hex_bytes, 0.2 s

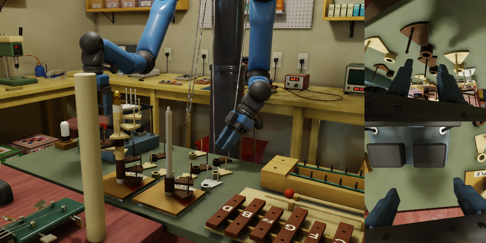R -295 275 1151, 0 100 0, 87 0 -49, 94. L 141 393 1120, -56 81 -20, 34 0 -94, 43. Camera 461, 0 26 96, 100 0 0

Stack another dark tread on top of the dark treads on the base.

7FF80080080080080000081E80193A8008008008B8
